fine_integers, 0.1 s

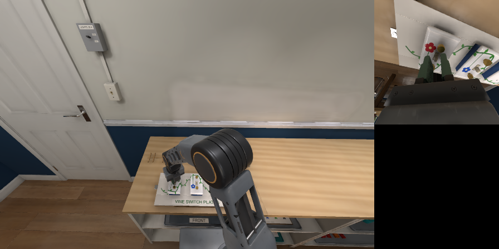R 388 236 88, 0 0 -100, 48 -88 0, 20. Base. Camera 27 167 730, 80 0 -60, 1 -100 0
38811,23574,8765,30378,7840,-22,1951,0,0,0

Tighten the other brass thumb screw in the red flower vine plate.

39397,23532,8752,27635,14840,-20,1951,1,1,1
